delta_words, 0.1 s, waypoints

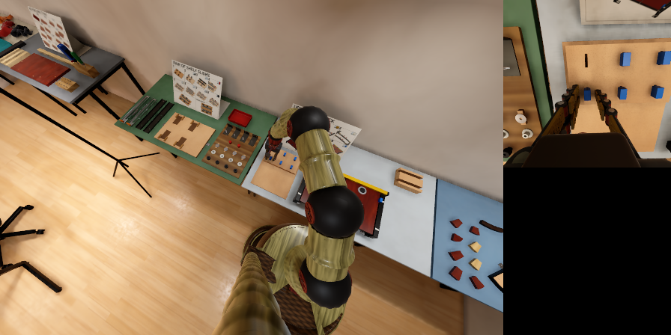R 130 1004 513, 0 100 0, 90 0 -44, 34. Base. Camera 1052, 0 92 40, 100 0 0

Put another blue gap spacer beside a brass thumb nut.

R right 0 cw 1 close 34 B500500500
